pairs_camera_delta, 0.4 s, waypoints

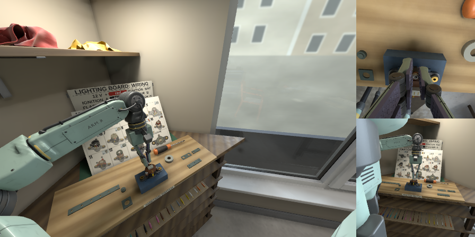R -132 170 493, 11 93 34, 77 -30 56, 8. Base. Camera 483, 0 -88 -47

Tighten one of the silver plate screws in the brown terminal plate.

position x=+6 y=-1 z=+2 rotation rx=+0.0 ry=+29.1 rz=+15.4 grip=+4 | base forward=+0 left=+0 turn_left=+0.0
